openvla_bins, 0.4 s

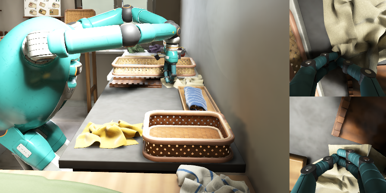R 122 -78 1581, -2 94 33, -31 -32 89, 0, tips 0 -6 144, 12 7 146, -12 6 146. L 126 -120 1709, 2 94 35, -24 35 -91, 0, tips 0 6 143, 12 -8 146, -12 -8 146. Base. Camera 391, 0 -96 -27

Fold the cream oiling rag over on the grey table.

127 126 129 119 135 127 30 128 121 129 128 134 129 128 134 129 128 128 128 128 128 128 0 128 128 128 128 128 128 128 128 128 128 128 128
